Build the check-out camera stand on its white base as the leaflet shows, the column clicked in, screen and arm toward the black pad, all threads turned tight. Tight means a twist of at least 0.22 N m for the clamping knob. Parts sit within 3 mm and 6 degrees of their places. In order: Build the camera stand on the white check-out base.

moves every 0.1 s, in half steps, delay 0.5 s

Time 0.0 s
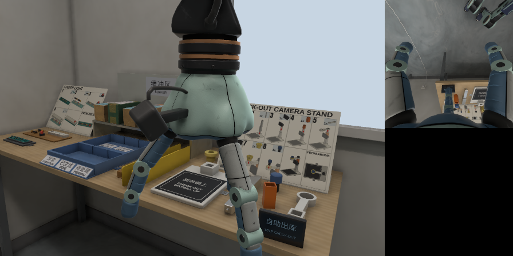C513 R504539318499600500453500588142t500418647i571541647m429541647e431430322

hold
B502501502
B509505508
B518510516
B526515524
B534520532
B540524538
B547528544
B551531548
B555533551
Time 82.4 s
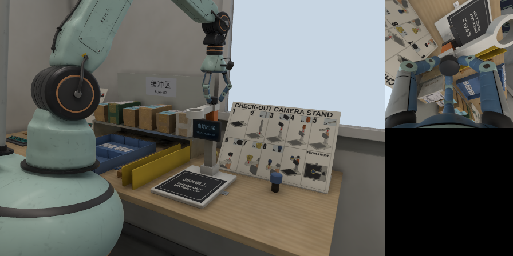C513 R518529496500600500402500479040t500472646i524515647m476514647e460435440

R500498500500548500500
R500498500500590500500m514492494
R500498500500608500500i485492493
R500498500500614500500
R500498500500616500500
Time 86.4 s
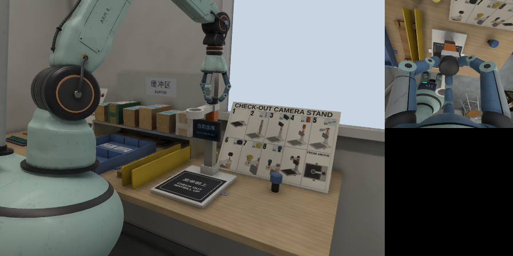C513 R518529496499600500577500436042t500471646i525515646m475514646e460435440

R500500500501386502500
R500500500500388500500
R500500500500390500500
R501500502500388500500
R501500502500390500500
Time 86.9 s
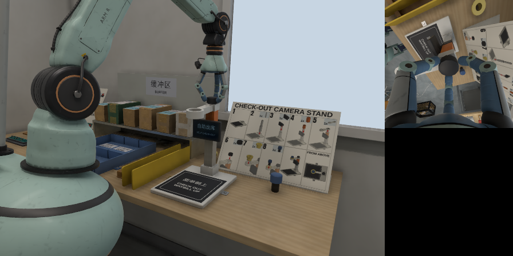C513 R518529496499600500593501538042t500471646i525515646m475514646e460435440

R500500500500390500500
R500500500500388500500
R500500500500386500500
R500500500500388500500
R500500500500386500500
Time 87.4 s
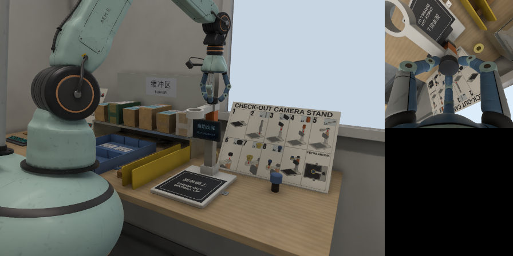C513 R518529496499600499511501599042t500471646i525515646m475514646e460436440

R500500500502388499500
R500500500502390499500t500503501i497497501m503498501
R500500500500390500500t500503500i495496499m505497499
R500500500500394500500t500508497i489493495m511494496
R500500500500436500500t500512495i484490492m516492493
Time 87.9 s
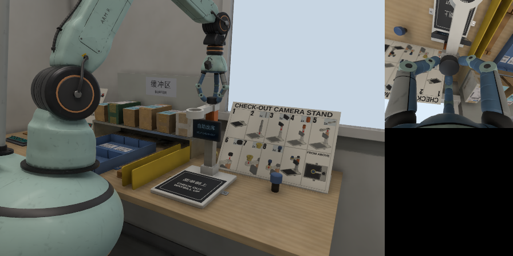C513 R518529496499600499418500558042t500472646i525515646m475514646e460436440

Ri485491493
Rt500510496
R500498500500500500500
hold
R500498500500508500500m515494494
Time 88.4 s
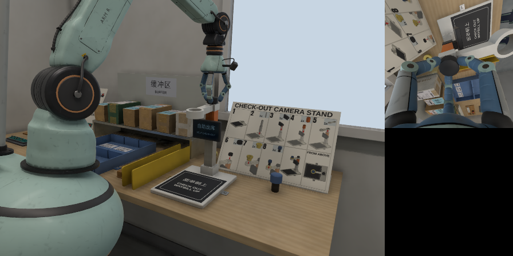C513 R518529496500600499404499471036t500474646i523514646m477512646e460435440

R500498500500548500500
R500498500500590500500
R500498500500610500500
R500498500500614500500
R500498500500614500500m513492494
R500498500498614501500
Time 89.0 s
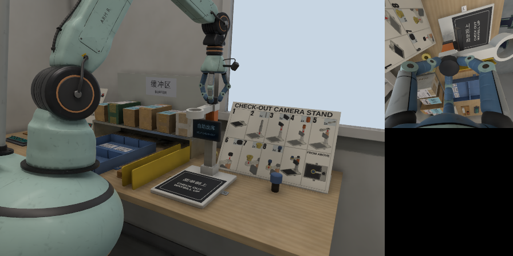C513 R518529496500600499401499484036t500474646i523513646m478513646e460435440

R500500500498612501500
R500500500500614500500
R500498500500614500500
R500498500500614500500
R500498500500614500500
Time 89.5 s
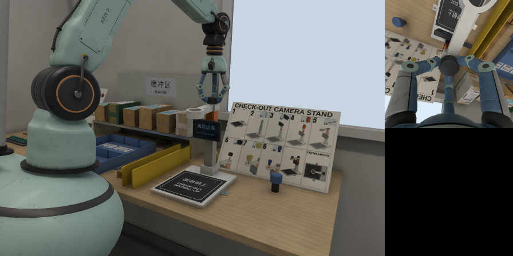C513 R518529496499600499438500578036t500474646i524513646m478513646e460436440

R498498501500614500500
R498500501500616500500
R500500500500614500500
R500498500500614500500
R501498502500614500500i485494494
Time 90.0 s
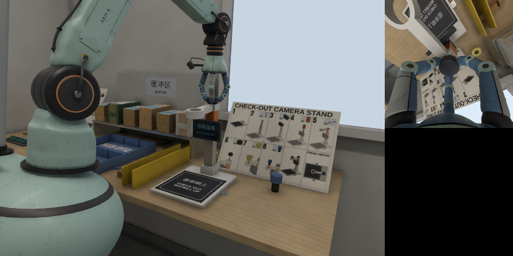C513 R518529495499600499539501592036t500474646i524513646m478512646e460436440

R501498502500612500500
R501498502500612500500
R501500502500612500500
R501500502500612500500
R501498502500612500500
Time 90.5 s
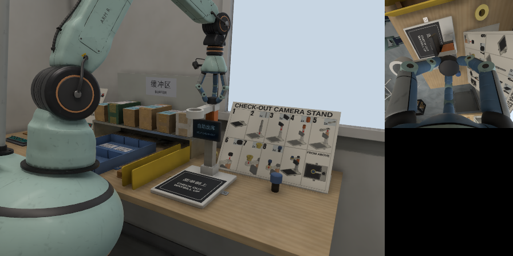C513 R518530495499600500600501508036t500474646i523513646m477512646e460435440

R501498502499614498500
R500498500499614498500
R500498500500612500500
R502500499500612500500
R502500499500604500500t500508497i489494495m511495495
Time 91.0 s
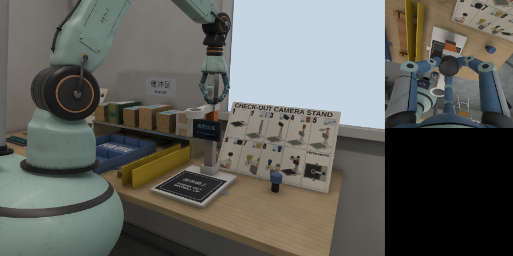C513 R518530496499600500555501417036t500474646i523514646m477512646e460435440

R500498500500560500500t500503499i496498499m504498499
R500498500499508498500t500499500i501501500m499500500
R500500500499452498500t500497500i502502500m497501500
R500500500500408500500i502501500
R500500500500392500500
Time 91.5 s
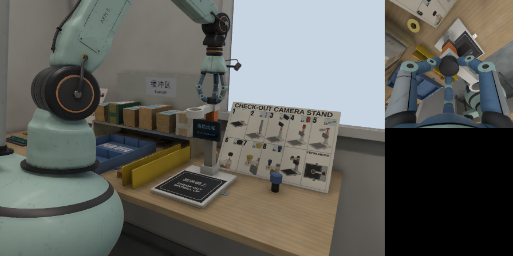C513 R518530496499600500455500411036t500474646i523514646m477512646e460435440

R500500500500388500500i501500500m500501500
R500500500500388500500t500499500i501500500m500501500
R502500499500388500500i501500500
R500500500500390500500t500498500i501500500m499501500
R500500500500388500500i501500500
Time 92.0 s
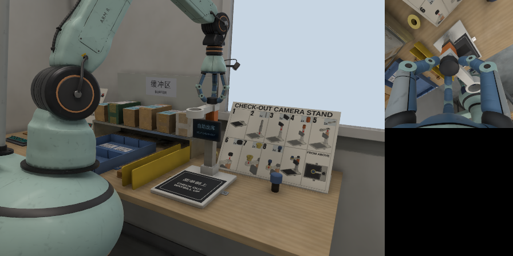C513 R518530496500600500504500400042t500471646i525516646m474514646e459435440

R500500500498388501500t500499501i501500500m499501501
R500500500498386501500
R500500500500386500500
R500500500501388502500
R500500500500390500500
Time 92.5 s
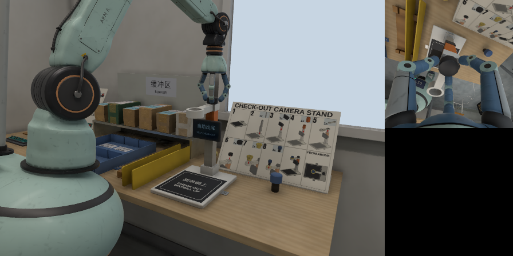C513 R518529496500600500589500454045t500469646i526516646m473515646e459435440

R500500500500386500500
R500500500500386500500
R500500500500388500500
R500500500500388500500
R500500500500388500500
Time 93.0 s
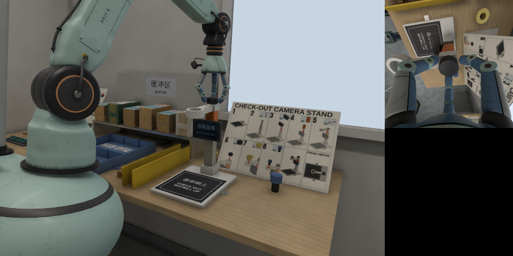C513 R518530496499600500583501556046t500469647i527516646m473515647e460436440

R500500500500388500500
R500500500500388500500
R500500500500390500500
R500500500500386500500
R500500500500388500500
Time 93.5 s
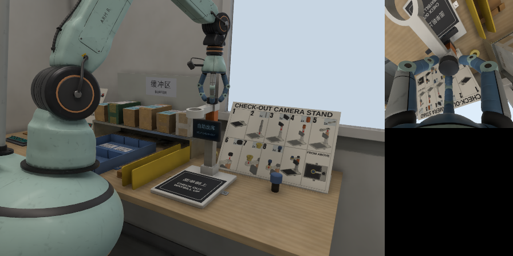C513 R518530496499600499490501599046t500469647i527516646m473515647e460435440

R500500500500386500500t500505500i496498500m505497500
R500500500500388500500
R500500500500396500500i496498500
R500500500500436500500t500503499i496498499m505498498
R500500500502478499500t500508497i491494496m511495495
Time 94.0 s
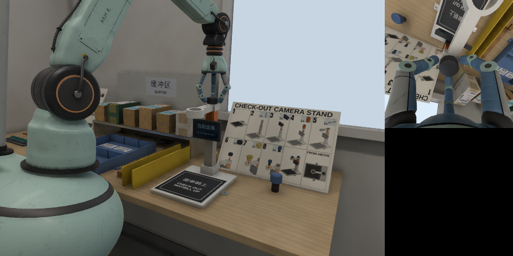C513 R518530495499600499408500538046t500469647i527516646m473515647e460436440

Rt500512495i486490493m516492492
R500498500500500500500m515493494
Rt500511495i486491493m516492493
Ri486491493
Rt500511496
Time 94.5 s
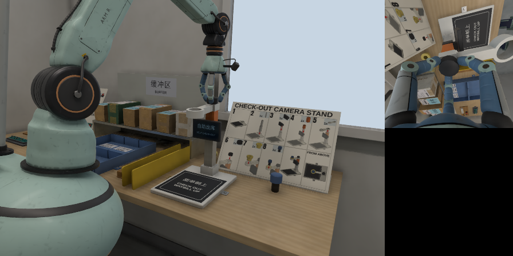C513 R518530496500600499405500469037t500474646i523514646m477513646e460435440

hold
R500494500
hold
R500494500
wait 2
R500494500500548500500
R500494500500596500500
R500494500500614500500
R500494500500612500500
R500494500500614500500
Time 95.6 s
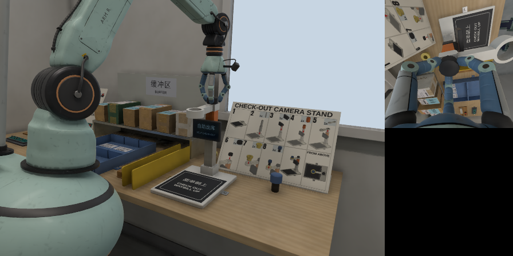C513 R518530496500600499405500469036t500474646i523514646m477513646e460435440

R499494498500612500500
R499494498500612500500
R500494500500612500500t500512495i484492493m514491493
R500494500500614500500
R500494500500614500500
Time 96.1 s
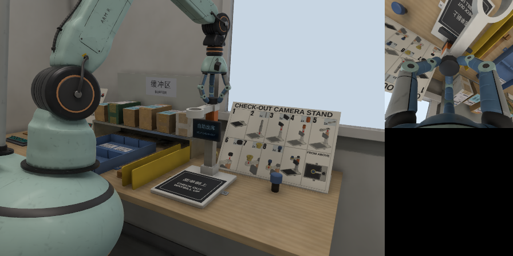C513 R518530496500600499423500563036t500474646i524512646m478513646e460436440

R500494500500612500500
R500494500500612500500
R498494501500614500500i483493493
R498496501500612500500
R500496500500614500500
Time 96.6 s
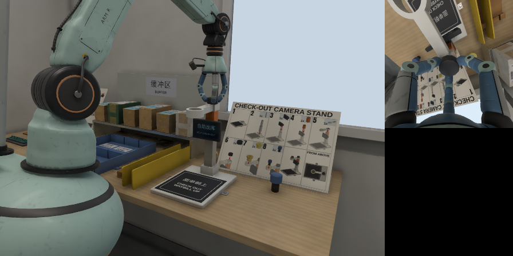C513 R518530495499600499519501598036t500474646i524512646m478513646e460436440

R500494500500614500500
R500494500500612500500
R500494500499612498500
R500494500499612498500
R500494500502612499500
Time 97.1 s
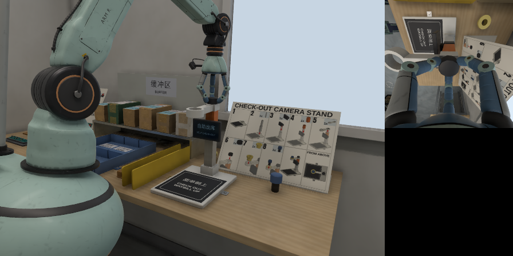C513 R518530495499600499596502530036t500474646i523513646m478512646e460436440

R500494500502616499500
R500496500500616500500
R500496500498614501500
R500494500498614501500
R500494500499614498500
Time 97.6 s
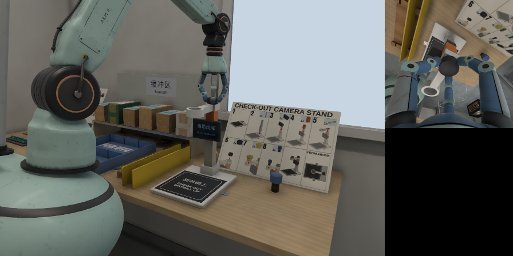C513 R518530496499600500572501431036t500474646i522513646m477512646e460435440

R500494500499606498500t500509497i489494495m512493495
R500494500500562500500t500503499i496498499m504497499
R500496500500510500500t500499500i501500500m499500500
R500496500500452500500t500497500i502501500m497501500
R500496500500408500500t500497500i502501500
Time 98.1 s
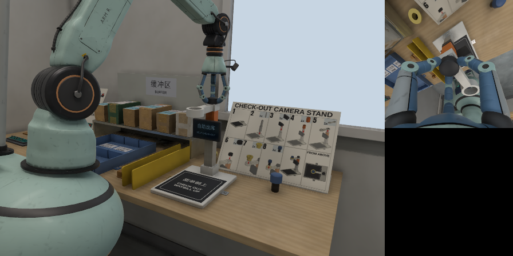C513 R518530496500600500473500404036t500474646i523514646m477513646e460435440

R499500498500390500500
R499502498500386500500
R500502500500388500500t500499500m499501500
R500500500500390500500t500499500i501500500
R502500499500390500500t500498500m499501500
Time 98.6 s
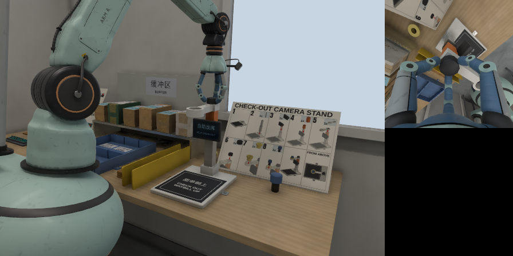C513 R518529496500600500481500402042t500472646i525515646m474514647e459435440

R502500499500388500500i502500500m499501500
R500500500498386501500
R500500500498388501500
R500500500500388500500i500501500
R500500500500388500500
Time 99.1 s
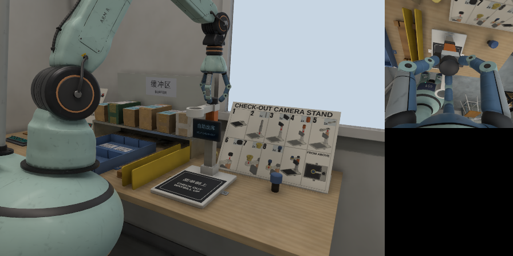C513 R518529496500600500583500445045t500469646i526515646m473515647e459435440

R500500500500386500500
R500500500501388502500
R500500500501388502500
R500500500500388500500
R501500502500388500500
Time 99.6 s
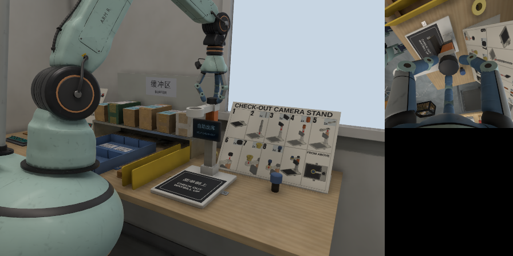C513 R518529495499600499593501537047t500468646i527516646m473515647e460435440

R501500502500386500500
R500500500500388500500
R499500498500390500500
R500500500500390500500
R500498500502388499500
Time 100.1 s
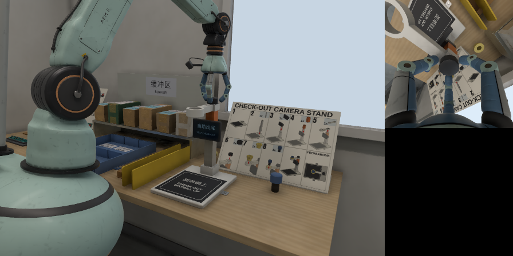C513 R518529496499600499512501599047t500468646i527516646m472515647e460436440

R500500500502388499500
R500500500500388500500t500504500i496497500m505498500
R500500500500388500500
R500500500500396500500t500504500m505498500
R500500500500434500500t500501500i498499499m502498499
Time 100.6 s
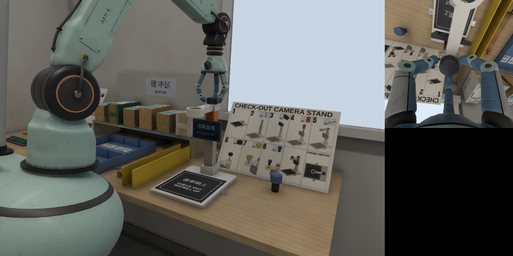C513 R518529496499600499419500558047t500468646i527516646m472515647e460435440

Rt500504498i493496497m508496496
R500500500t500509496i487492494m514492493
Rt500508497i490493495m511495495
Rt500508497i489492495m512494495
Rt500509497i488491495m513493495
